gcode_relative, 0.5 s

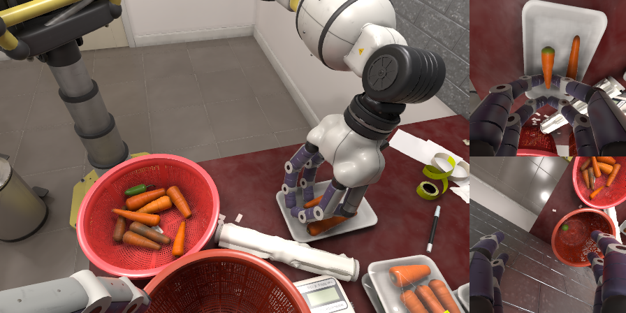R 814 -499 1048, 0 0 -100, 13 99 0, 202, tips 30 -117 235, 29 116 235, -29 116 235, -29 -116 235. L 871 -3 787, -15 -22 -97, 83 -56 0, 14, tips 29 20 234, 29 -20 234, -29 -12 235, -29 11 235. Camera 913 -389 1353, -34 55 -76, 83 56 3

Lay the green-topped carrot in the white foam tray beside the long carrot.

T2 G91 G1 X0.0 Y0.0 Z1.5 A0.0 B0.0 C0.0 S21.3
T2 M100 (thumb) 0.0 2.6 0.3
T2 M100 (index) 0.0 -2.8 0.3
T2 M100 (middle) 0.0 -9.4 0.6
T2 M100 (ring) 0.0 10.8 0.2
